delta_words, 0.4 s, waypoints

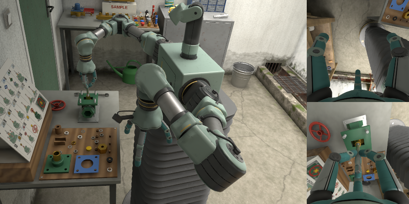R -284 785 1235, 1 100 0, 81 -1 -58, 5, tips 0 -11 146, 9 6 146, -9 6 146. L 25 602 628, 0 100 0, -73 0 68, 142, tips 0 82 147, 71 -41 147, -71 -41 147. Base. Camera 967, 5 57 82, 100 -9 0

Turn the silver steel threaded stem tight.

R right 0 cw 57 open 12t500522486i474484479m526485479 L right 0 tipaway 0 B500500500
